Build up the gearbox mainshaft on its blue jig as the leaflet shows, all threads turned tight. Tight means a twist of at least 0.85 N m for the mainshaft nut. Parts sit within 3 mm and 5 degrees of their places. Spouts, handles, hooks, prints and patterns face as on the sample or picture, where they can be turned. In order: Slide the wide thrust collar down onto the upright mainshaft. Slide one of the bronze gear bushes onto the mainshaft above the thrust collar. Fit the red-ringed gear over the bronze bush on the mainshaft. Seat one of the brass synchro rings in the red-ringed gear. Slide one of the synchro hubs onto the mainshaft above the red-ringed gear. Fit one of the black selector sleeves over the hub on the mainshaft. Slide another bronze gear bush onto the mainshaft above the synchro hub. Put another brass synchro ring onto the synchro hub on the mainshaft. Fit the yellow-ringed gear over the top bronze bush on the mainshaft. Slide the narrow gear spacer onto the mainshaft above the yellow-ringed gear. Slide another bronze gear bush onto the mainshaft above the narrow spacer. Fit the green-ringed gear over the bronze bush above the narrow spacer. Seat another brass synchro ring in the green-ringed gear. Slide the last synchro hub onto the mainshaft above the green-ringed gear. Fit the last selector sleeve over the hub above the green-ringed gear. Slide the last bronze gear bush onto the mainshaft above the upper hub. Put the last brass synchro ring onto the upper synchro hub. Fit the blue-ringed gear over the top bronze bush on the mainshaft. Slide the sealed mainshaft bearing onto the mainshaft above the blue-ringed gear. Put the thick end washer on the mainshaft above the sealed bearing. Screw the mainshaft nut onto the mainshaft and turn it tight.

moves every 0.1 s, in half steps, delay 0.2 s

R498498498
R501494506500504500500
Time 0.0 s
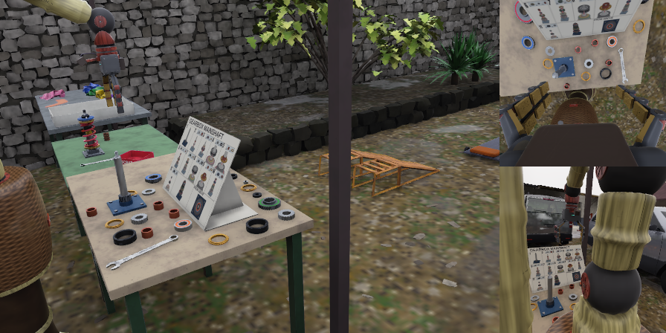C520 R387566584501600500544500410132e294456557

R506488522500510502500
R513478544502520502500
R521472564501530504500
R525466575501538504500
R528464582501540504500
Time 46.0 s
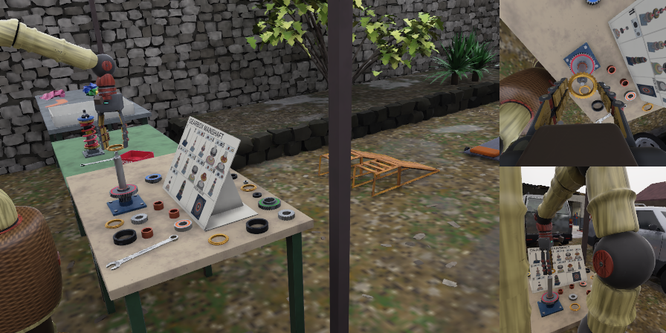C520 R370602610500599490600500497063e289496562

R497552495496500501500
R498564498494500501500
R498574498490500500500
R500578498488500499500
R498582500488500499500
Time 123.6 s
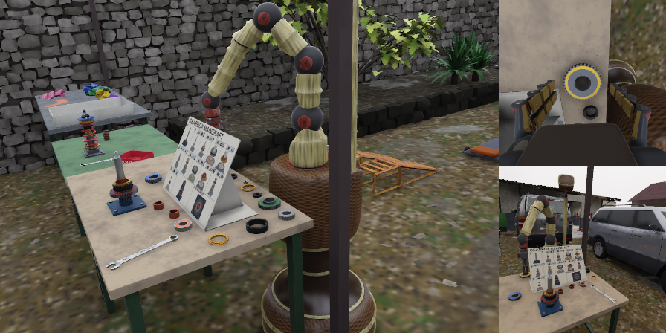C520 R453652684500600500588500547112e519505663

hold
hold
R504506501
R503518503
R503528503
R500528500500500502489
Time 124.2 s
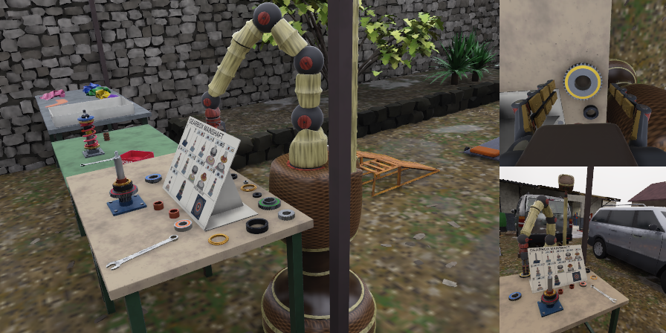C520 R453653684500600500588500547112e519505663

R502522498
R502516498
hold
hold
R502496500
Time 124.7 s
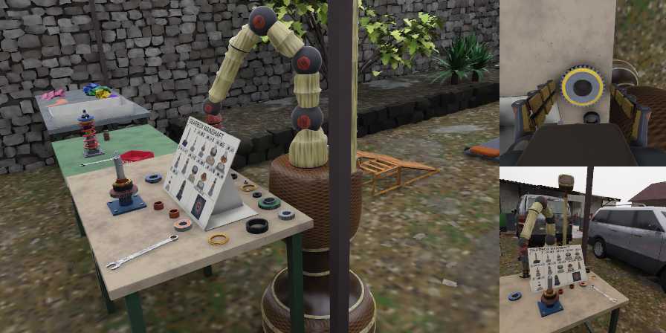C520 R453660684500600499588500547112e514508665

R502498500500500500460
R502498500500500500460
R502496498500500500460
R502496498500500500460
R502496498500500500490
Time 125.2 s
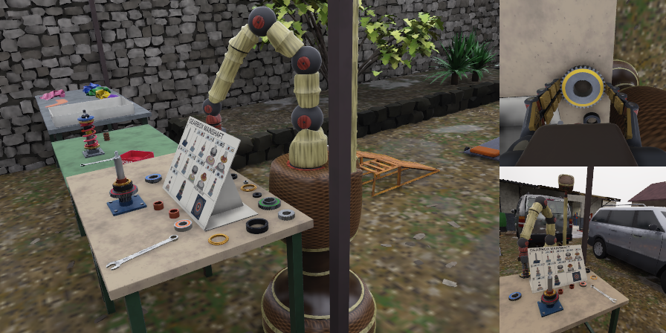C520 R453660684500600500588500547092e514508665

R502496498500500500490
R502496498500500500490
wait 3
R502496500
hold
hold
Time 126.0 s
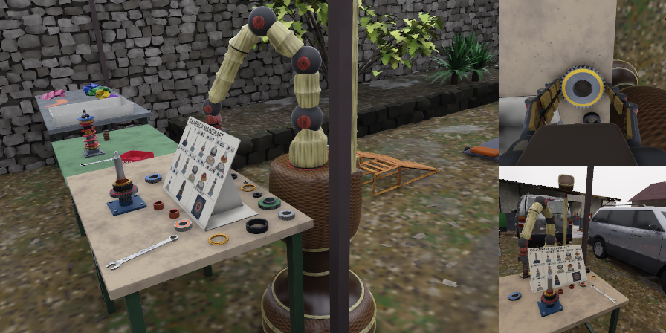C520 R453660684500600499588500547092e514508665

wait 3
R502496500
hold
hold
R502478500
R502458500
R500426500
R500402502
R487386505
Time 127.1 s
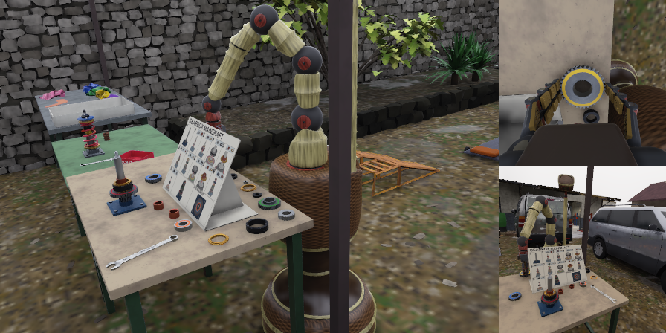C520 R453656684500600499588500547092e516507664

R473388513
R448404522
R428422532
R413444537
R402458537
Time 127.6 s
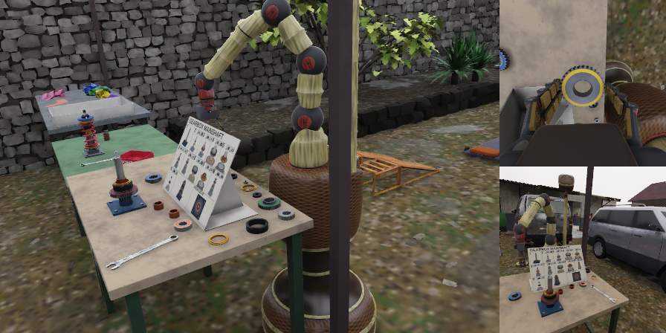C520 R448633686500600499588500547092e527500661

R399466524
R399464505
R403464475
R410464452
R418466432502500502500
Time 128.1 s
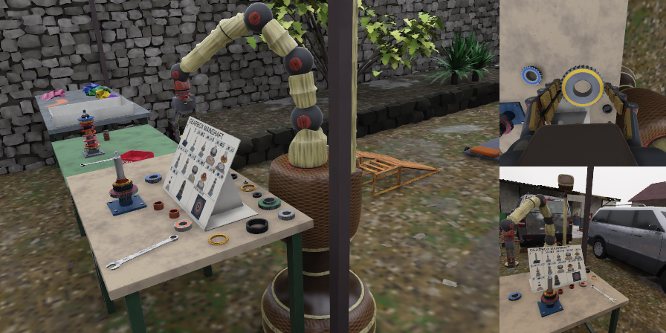C520 R421622692501600499588499547092e511504666

R426468423
R432470418
R432470418
R432470418
R432468418
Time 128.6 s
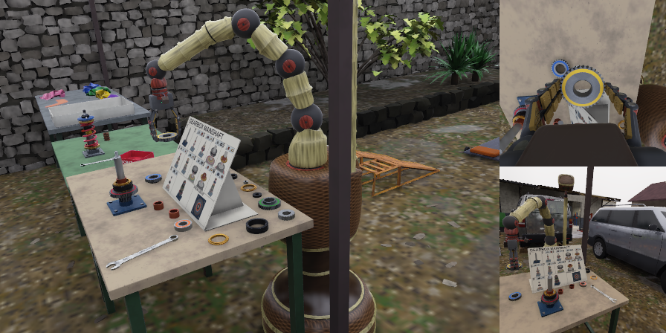C520 R401615674501600500588499547092e499509661

R432468418
R432468418
R432470416
R432470416
R432470416
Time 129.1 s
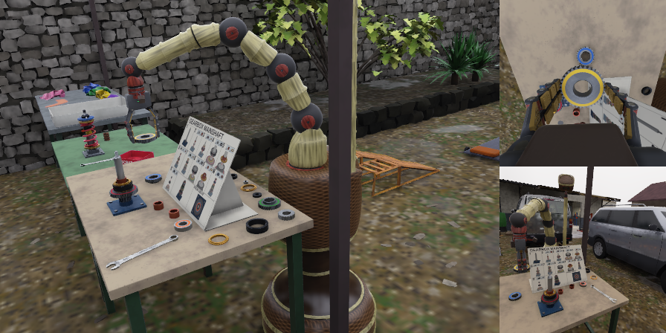C520 R383609653501600500588499547092e486515654

R432470418
R435470423
R440472428
R457476444
R471482463
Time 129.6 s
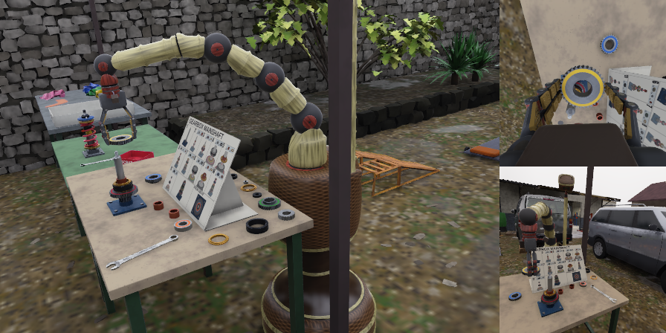C520 R365603632501600500588499547092e471528645

R489488483
hold
hold
hold
R502494498
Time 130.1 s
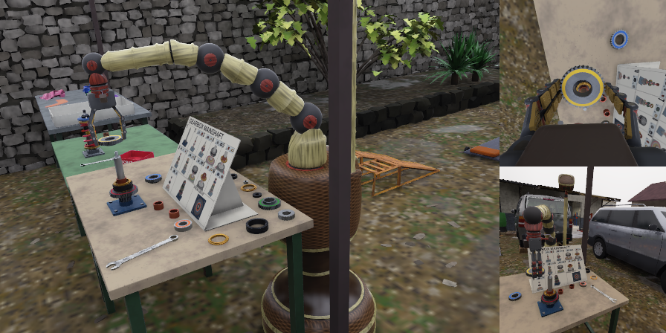C520 R359601625500600500588500547092e464536640

hold
hold
hold
hold
hold
hold
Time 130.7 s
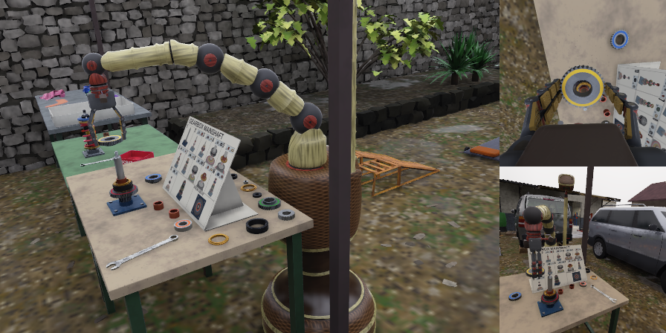C520 R359601625500600500588500547092e464536640

R506494499
hold
R506492499
hold
R504492499
hold
R508494491
R517494477
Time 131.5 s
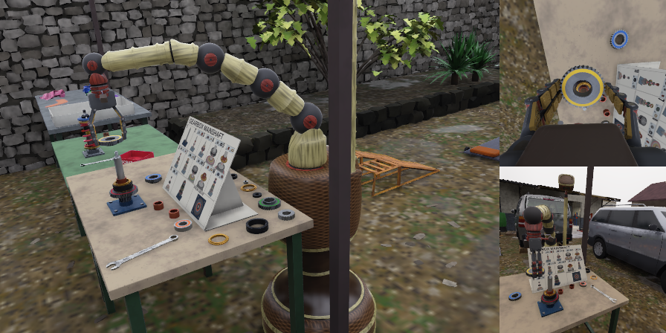C520 R360601625500600500588500547092e464536640

R530494455
R541492431
R542500427
R537516440
R524538464
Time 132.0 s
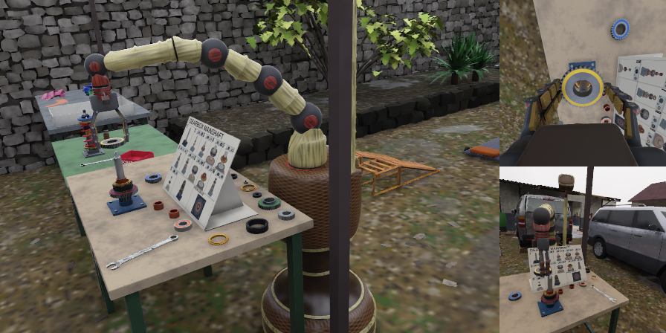C520 R365601615500600500588500547092e468532637

R512558484
R504572499500500500500
R503580503
R504578501
R504568499
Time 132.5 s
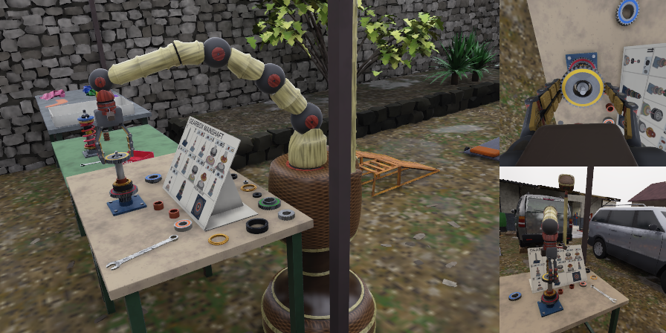C520 R369614608500600500588500547092e471531633

R504550499
R504532501
R504514501
hold
hold
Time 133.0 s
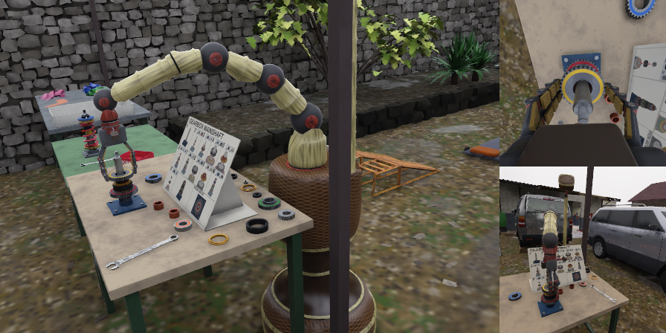C520 R369631608500600500588500547092e468535633

hold
R504502499
R504510499
R504516499
R504514499
R504506499
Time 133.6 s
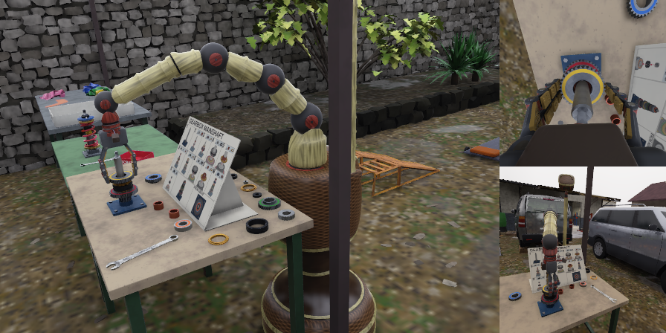C520 R369634608500600500588500547092e468535633

hold
R504498499
hold
hold
R504502499500500500514
hold
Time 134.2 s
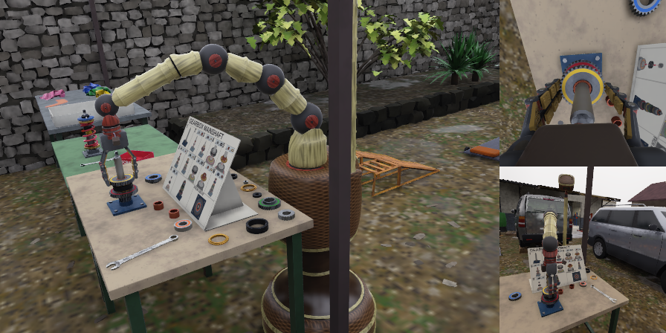C520 R369636608500600500588500547092e467536632

hold
hold
hold
hold
hold
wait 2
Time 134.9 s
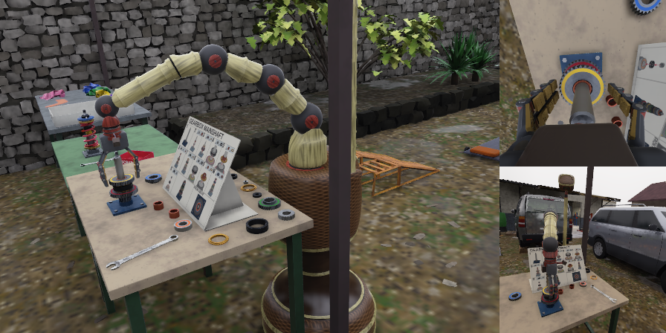C520 R369637608500600500588500547106e467537632

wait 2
R502476500500498500500
R502454500500496500500
R502422500500494500500
R504404501500494500500
R504386501500492500500
R511386504500492500460
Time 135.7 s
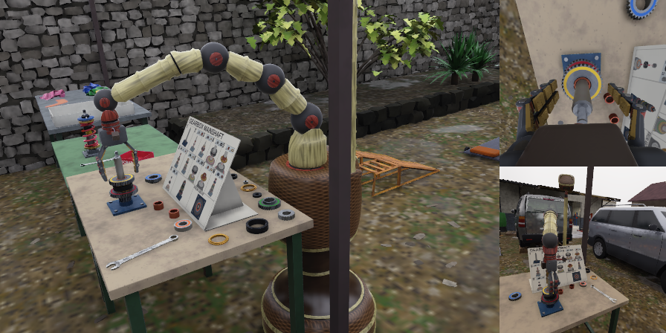C520 R369629608500600500587500549106e469534633

R528390514500492500460
R548400524500490500460
R572420538500484500500
R589440545500478498500
R597458551500478498460
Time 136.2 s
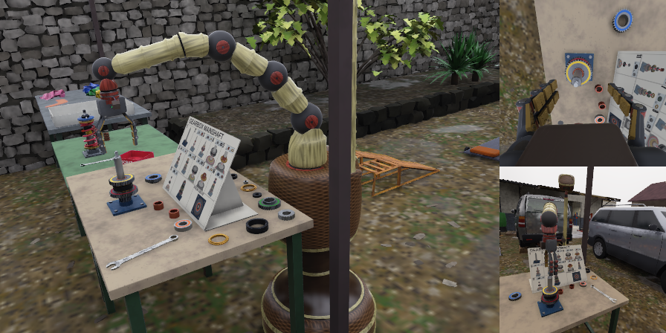C520 R374602611499600500583501555106e477524635

R599468552500480498500
R601474552500482498500
R601474552500482498500
R601474552500482498500
R601474554500482498500
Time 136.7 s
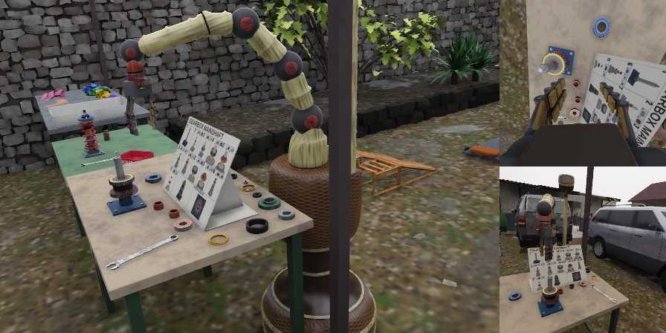C520 R397592624499600499572501569070e500507643

R601472554500482498500
R601472554502482498500
R601474552502482498500
R601474552500482498500
R601472554500482498500
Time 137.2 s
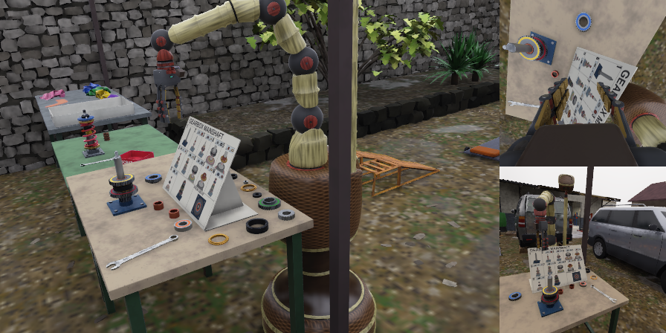C520 R422585638499600499560501580063e525497650

R601472554500482498500
R601472554503482497500
R601476554503480497500
R599486554500478498500
R597504551500478498500
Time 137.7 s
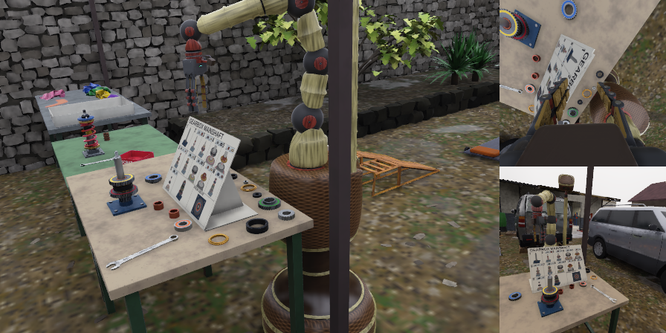C520 R447579652499600499547501588063e551494653

R579542543500480498500
R557578530502484498500
R529604516500488498500
R510610508500492498500
R503612503500492498500
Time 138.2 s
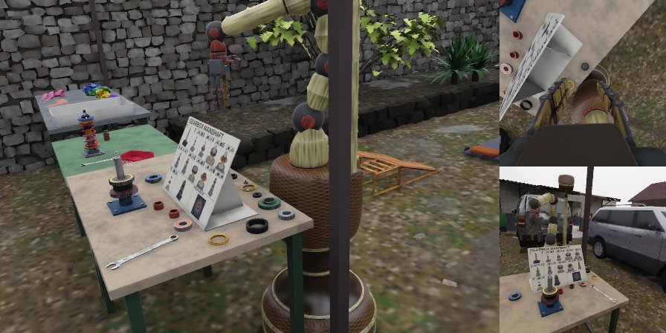C520 R468586663499600499531501595063e569495650

R502612502502492500500
R504612501502490500500
R504610501500490502500
R502610500500490502500
R502610500500492502500
